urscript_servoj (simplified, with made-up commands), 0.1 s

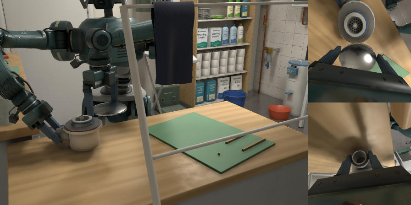R joints 102 38 -125 85 -37 47 105, 516 -126 35, -2 59 -81, -100 -4 0, 50. L joints 106 12 -104 72 -72 85 -64, 524 29 138, 0 0 -100, -86 52 -1, 107. Torso joints 362. Base. Camera 1381 179 444, -94 1 -33, 2 100 -2
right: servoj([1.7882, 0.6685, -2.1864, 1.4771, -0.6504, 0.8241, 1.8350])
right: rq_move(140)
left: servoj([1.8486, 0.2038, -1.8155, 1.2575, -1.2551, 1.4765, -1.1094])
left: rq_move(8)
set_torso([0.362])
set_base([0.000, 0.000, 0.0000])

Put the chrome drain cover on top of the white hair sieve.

right: servoj([1.7891, 0.6683, -2.1872, 1.4776, -0.6510, 0.8235, 1.8364])
right: rq_move(163)
left: servoj([1.8473, 0.0979, -1.7931, 1.2082, -1.2451, 1.4839, -1.0497])
left: rq_move(23)
set_base([0.000, 0.000, 0.0002])
